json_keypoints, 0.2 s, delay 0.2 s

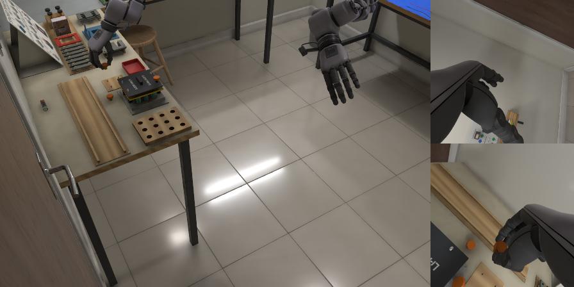R 296 -570 943, 0 -1 -100, 87 -50 0, 18, tips 14 29 124, 22 61 126, 5 62 125, -12 43 55, -28 40 51. L 480 332 1119, 34 53 -78, -92 2 -39, 96, tips 15 12 123, 26 -105 124, 5 -106 125, -16 -106 122, -40 -102 103. Base. Camera 1427 305 1778, -68 -25 -69, -32 95 -2
{"right": {"points": [296.7, -569.1, 1062.9, 280.1, -560.4, 942.9, 312.8, -579.1, 942.9], "thumb": [14.4, 29.0, 124.2], "index": [21.7, 60.9, 125.6], "middle": [5.0, 62.4, 125.4], "ring": [-11.8, 43.0, 55.3], "little": [-27.7, 40.1, 50.9]}, "left": {"points": [439.6, 269.0, 1212.6, 426.8, 333.6, 1096.8, 533.7, 331.2, 1141.6], "thumb": [15.0, 12.0, 123.1], "index": [25.9, -105.4, 124.4], "middle": [5.0, -106.2, 125.3], "ring": [-16.1, -106.3, 121.7], "little": [-39.7, -102.0, 103.2]}, "base": [0.0, 0.0, 0.000]}

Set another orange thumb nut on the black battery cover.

{"right": {"points": [305.0, -545.8, 1062.3, 293.7, -546.8, 942.4, 316.3, -545.9, 942.3], "thumb": [16.7, 48.1, 118.1], "index": [20.7, 50.2, 122.5], "middle": [5.0, 53.5, 121.9], "ring": [-11.6, 42.2, 56.0], "little": [-27.5, 40.1, 50.9]}, "left": {"points": [439.7, 269.1, 1212.4, 426.8, 333.7, 1096.5, 533.8, 331.2, 1141.3]}, "base": [0.1, 0.0, 0.000]}
